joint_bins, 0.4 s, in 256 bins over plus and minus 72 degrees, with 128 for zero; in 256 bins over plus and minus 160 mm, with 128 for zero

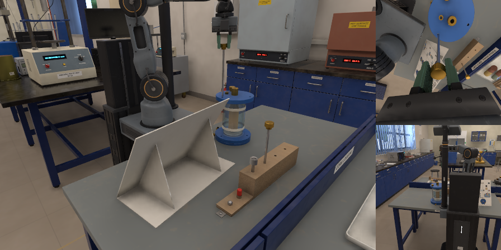R joints -50 -16 107 0 89 -81, 245 222 1257, 1 0 -100, 76 65 1, 27. Torso joints 539. Base. Camera 875 -553 1334, -68 62 -39, 68 74 -3

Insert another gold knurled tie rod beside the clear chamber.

128 128 131 128 126 128 1 128 128 128 128
